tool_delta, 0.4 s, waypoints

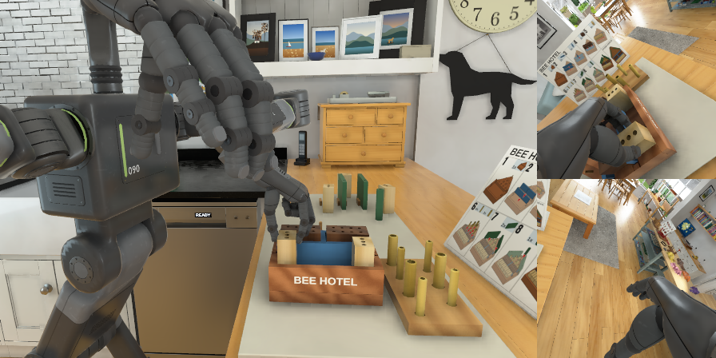R -55 39 266, 0 100 0, 84 0 -54, 96, tips 15 -12 123, 21 106 124, 4 106 125, -13 107 122, -28 104 102. L 31 267 664, 0 100 1, -99 0 17, 29, tips 17 -24 127, 21 -68 127, 3 -67 128, -10 -40 67, -21 -39 60. Base. Camera 404, -1 23 97, 100 2 0

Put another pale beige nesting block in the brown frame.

R500500500 L500500511500500500485t500468491i500516495m502515494r500500500l499500500 B500500500
